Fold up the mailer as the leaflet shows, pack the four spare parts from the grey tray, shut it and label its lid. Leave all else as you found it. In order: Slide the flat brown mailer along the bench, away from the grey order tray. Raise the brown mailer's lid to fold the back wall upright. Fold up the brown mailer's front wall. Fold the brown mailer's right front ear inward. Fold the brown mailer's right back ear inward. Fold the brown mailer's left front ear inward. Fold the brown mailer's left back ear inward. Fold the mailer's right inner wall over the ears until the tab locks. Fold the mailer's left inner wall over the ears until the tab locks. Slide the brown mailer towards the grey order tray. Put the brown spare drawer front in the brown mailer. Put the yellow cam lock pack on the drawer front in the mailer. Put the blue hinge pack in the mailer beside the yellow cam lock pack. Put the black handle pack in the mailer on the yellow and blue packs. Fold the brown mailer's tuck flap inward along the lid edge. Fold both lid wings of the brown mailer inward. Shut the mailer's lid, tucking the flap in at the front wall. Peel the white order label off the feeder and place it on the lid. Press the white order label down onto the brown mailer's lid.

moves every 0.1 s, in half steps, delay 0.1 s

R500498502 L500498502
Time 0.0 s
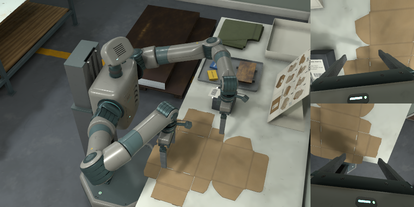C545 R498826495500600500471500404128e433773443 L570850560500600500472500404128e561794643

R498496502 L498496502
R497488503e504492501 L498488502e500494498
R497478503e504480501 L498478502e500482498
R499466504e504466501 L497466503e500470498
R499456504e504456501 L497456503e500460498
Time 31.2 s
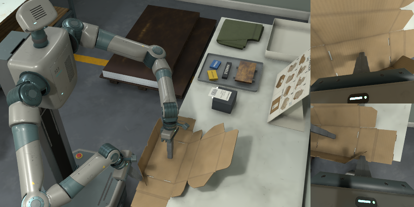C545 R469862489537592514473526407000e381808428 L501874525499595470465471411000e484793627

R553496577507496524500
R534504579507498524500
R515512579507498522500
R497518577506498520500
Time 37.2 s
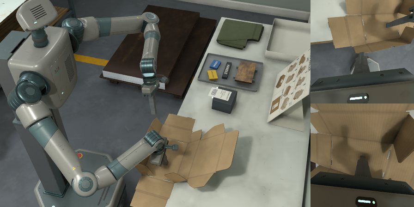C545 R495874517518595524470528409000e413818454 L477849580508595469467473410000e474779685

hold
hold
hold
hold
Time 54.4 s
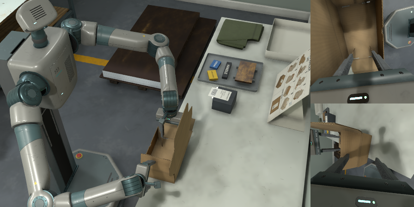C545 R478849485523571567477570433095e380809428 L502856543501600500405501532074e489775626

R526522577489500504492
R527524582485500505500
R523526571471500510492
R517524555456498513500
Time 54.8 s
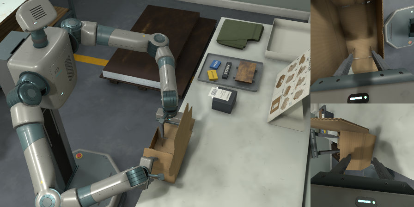C545 R482852496521576562476565428079e389812433 L503856543501600500405501532074e489775626

R511528535440498520492
R507532522432500522500
R507524516432500522492
R505518513436500519500
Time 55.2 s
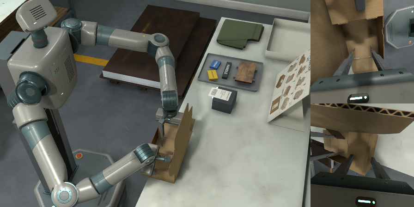C545 R484857502511593535470536412063e406808440 L503856543501600500405501532074e489775626

R505524507445500517492
R502532502454500512500
R500536500470500508492
R499538496
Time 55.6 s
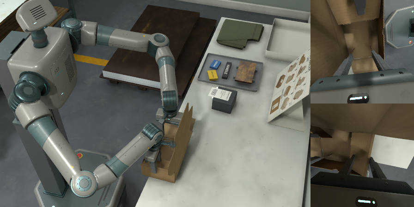C545 R484860502501600503468503405050e419805449 L503856543501600500405501532074e489775626

R498538498498500502492
R497534495
R495528493502498500492
R494522490
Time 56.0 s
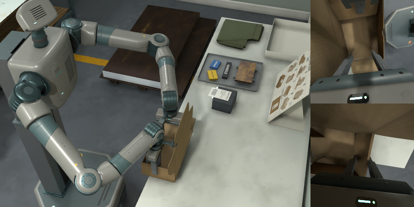C545 R484865501500600499468499405036e418807449 L503857543500600500405500532074e489775626

R494518490502500500492
R494512489
R496506491500500500492
R496502491
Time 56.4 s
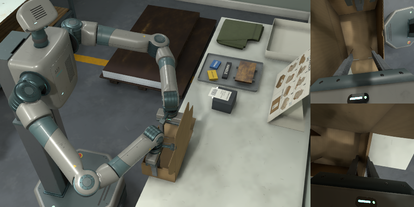C545 R484868499500600500468500405020e416808448 L503857543499600500405499532074e489775626

R495498493500498500492
R496498491
R496498491500500502495
R496498491
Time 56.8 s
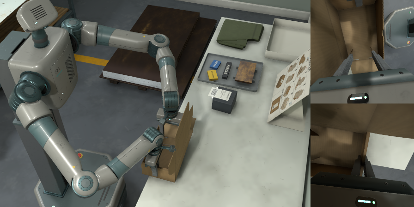C545 R483868498501600500468500405009e415808447 L502857543499600500405499532074e489775626

R495498493500500500497
hold
R495498493500500500497
R495498493500500500497
R497498493500500500497
R497498493500500500497
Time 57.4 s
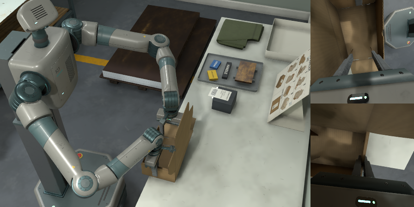C545 R483868498500600500468500405008e415808447 L502857543499600500405499532074e489775626

L496496501498500502510
L492458492489500504500
L481438467469500510500
L467440429441500518500
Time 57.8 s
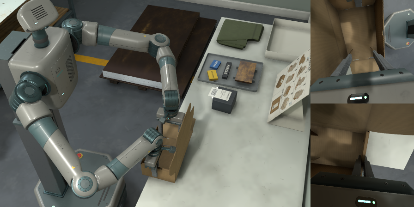C545 R483868497500600500468500405008e415807446 L501853541496600494405499532084e489774629

R498496502 L455466400419500525500e481574576
L450486384405498530500
L452492377399498531500
L452494375397498532500
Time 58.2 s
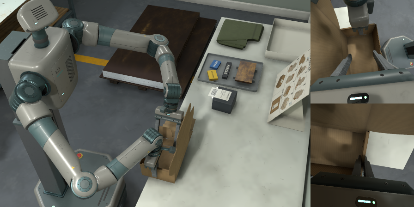C545 R483868497500600500468500405008e415807446 L493849523481583448406499533084e485790641

L460496374412496526500
L466500374e452600446
R498502500 L475506390474496507500e476552425
R498508500 L480516422e488524436
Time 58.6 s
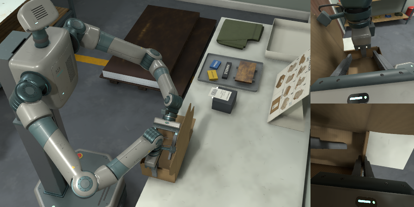C545 R483868497500600500468500405008e415807446 L487848503473556422405499532084e477808636

R498510500 L487530458
R498510502 L491536477
L493534486
R498508502
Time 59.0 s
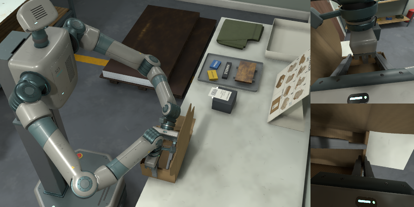C545 R483868497500600500468500405008e415807446 L485853497473554421405499532084e475812630

L500504508
R498504502 L507478534
R498502502 L508464547
L508458539
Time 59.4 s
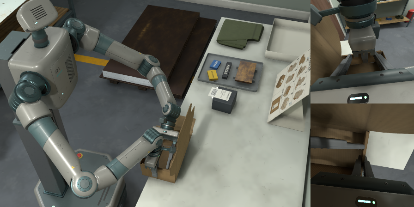C545 R483868497500600500468500405008e415807446 L486851500473555421405499531084e476811634

hold
hold
hold
hold
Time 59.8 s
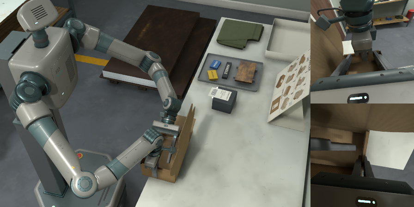C545 R483868497500600500468500405008e415807446 L487848503473555421405499532084e476809636

hold
R498502502
hold
L497498503
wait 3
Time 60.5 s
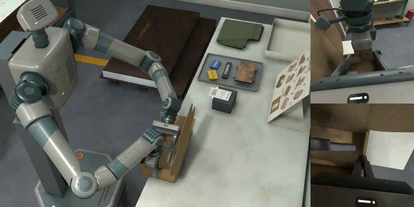C545 R483868497500600500468500405008e415807446 L487848503473555421405499532084e476809637

hold
R498512502 L493512476
R498520502 L490526455
R498522502 L485544448e488520442
L489552457e486522454
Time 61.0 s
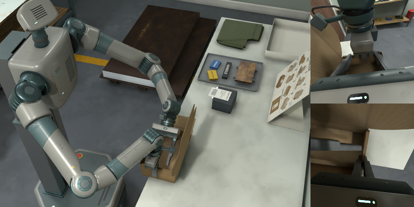C545 R483868497500600500468500405008e415807447 L485851497473555421405499532084e475811631

L493542476
R497522503500500500507 L498530489
R497514505498498502500 L505500515
R497506505498498502507 L509470541
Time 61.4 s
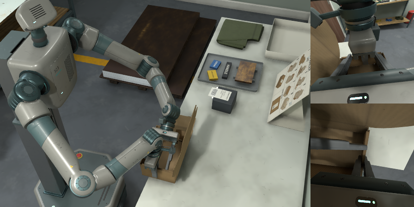C545 R483868497501600500468501405009e414808446 L485853497473553420405499532084e475812630

R497502503 L509464543
L505460532
hold
hold
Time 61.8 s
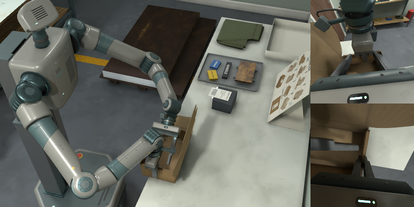C545 R483869497500600500468500405009e415808446 L487848502473555421405499531084e477809636

hold
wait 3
R496498501
hold
hold
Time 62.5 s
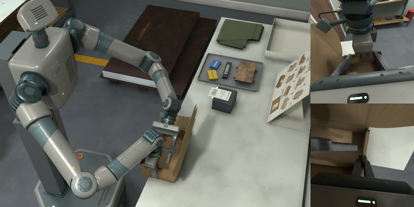C545 R483869497500600500468500405009e414808446 L487848502473555421405499532084e477809636

hold
hold
R500498502500500500508 L491504475487500503500
Re506492501 L484508453478500505500
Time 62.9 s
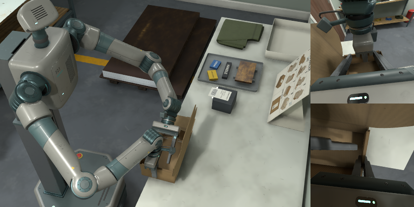C545 R483869497500600500468500405009e414808446 L486848501473554420405499532084e476810635

L483514455480500506500
L490514473
R498502502 L495516493
R497506503 L500518502
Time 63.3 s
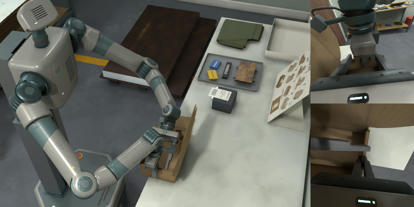C545 R483869497500600500468500405009e415807446 L484850495472546416405500532084e472816631

R497512503 L499522506
R498516502 L500526508
L500528510
R496516501
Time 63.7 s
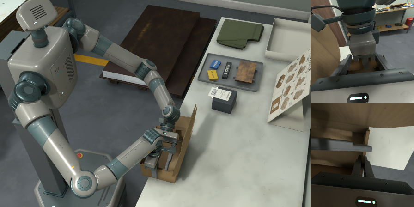C545 R483869497500600499468500405009e415807447 L484851494471543415405500532084e470818630

L502526511
hold
hold
hold
R498512502 L503526513
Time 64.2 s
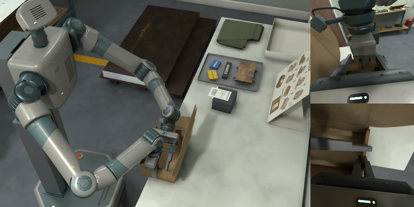C545 R483870497500600500468500405009e415807447 L484851494471543414405500532084e470819630

R498514502 L504528517
R498516502 L506528520
R498516502 L505530522
hold
hold
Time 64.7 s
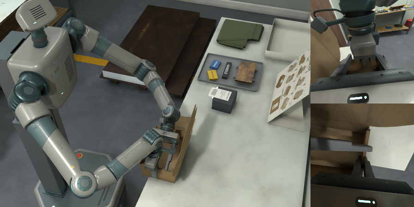C545 R483871497500600499468500405009e415808447 L484851494471542414405500532084e470819630

hold
hold
hold
L504514517e517480508
L503500515513500497500e523470507
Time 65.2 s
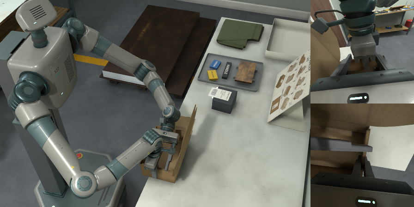C545 R483871497500600500468500405009e415808447 L484851494471541414405500532084e470819631

L502494511
L501492506
L498494500507500497500
R498506502
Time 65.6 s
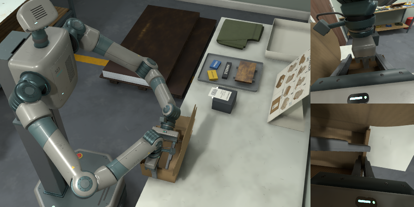C545 R483871497500600500468500405009e415808447 L485850496472546416405500531084e473815632

L498498500
L498504502
L498510502
L500516502
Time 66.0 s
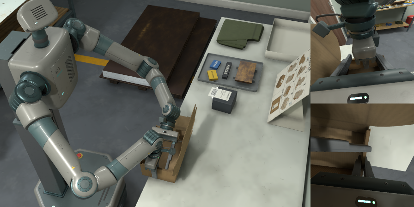C545 R483871497500600500468500405009e414808446 L485850495472547416405500531084e473815631

L500520502
R498508500 L499528506
R498510500 L500534508
R498512500 L500538510
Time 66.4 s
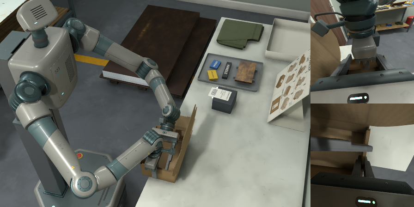C545 R483871497500600500468500405009e415808447 L484851494472545415405500531084e472817630

L500540510
hold
hold
hold
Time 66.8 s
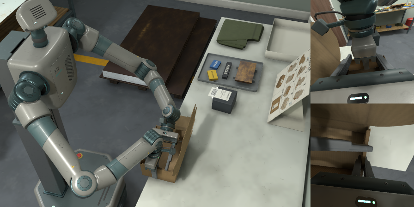C545 R483871497500600500468500405009e415808447 L484851494472543414405500532084e471818630

hold
hold
hold
hold
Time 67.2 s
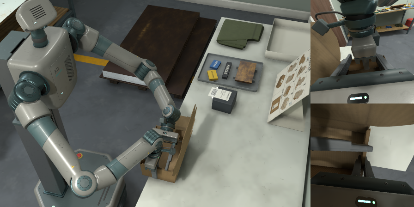C545 R483871497500600500468500405009e415808447 L484851495472543414405500531084e471818630

L500514508
L503492513
L511482541
L522474575511500496500e523462561
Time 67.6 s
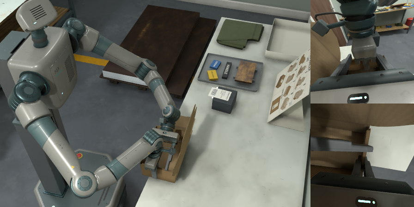C545 R483872497500600500469500405009e415808447 L485851495472545415405500532084e472816632

L529470601528500492500e544422569
L532470614551502485500
L537474621568502478500
L540478624577500476500
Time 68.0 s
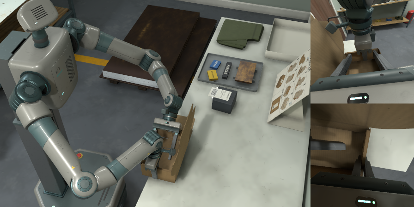C545 R483872497500600500468500405009e414808447 L490846511475561425405500532084e481800643

L542486626581500475500
L543494628581500475500e543368473
L543502628582500473500
L543506628579500475500
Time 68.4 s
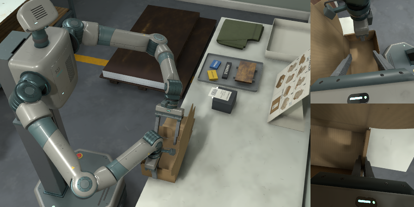C545 R483872497500600500468500405009e414808447 L497844532486590459405500531084e488778642

L544508626570500479500
L543508620555500483500
L530506587535500489500
L514504548
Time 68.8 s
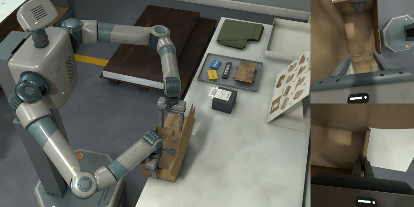C545 R483872497500600500468500405009e414808447 L505846552499600495405500531084e490769639

hold
hold
hold
hold
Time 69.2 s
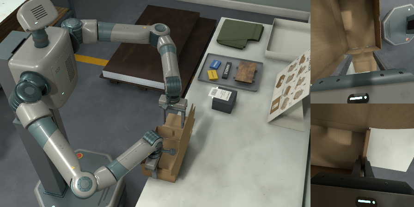C545 R483872497500600500468500405009e414808447 L506846556500600500405500531084e490768639

hold
hold
L498500500
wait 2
L499506504500500500495
L501514506
